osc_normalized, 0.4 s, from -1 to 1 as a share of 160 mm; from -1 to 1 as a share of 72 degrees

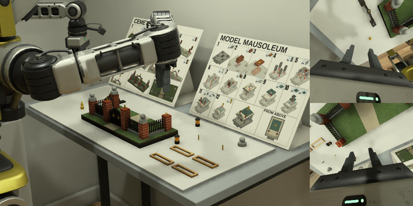R 506 -103 142, 0 1 -100, 28 96 1, 42. L 417 252 151, 0 0 -100, -74 -67 0, 42. Base. Camera -445 -1271 618, 58 74 -33, 78 -63 -3

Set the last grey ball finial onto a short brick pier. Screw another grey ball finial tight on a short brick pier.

[0.085, -0.357, -0.013, -0.004, 0.001, 0.374, 0.24, 0.054, -0.171, -0.002, 0.003, 0.002, 0.446, 0.23, 0.000, 0.000, 0.000]
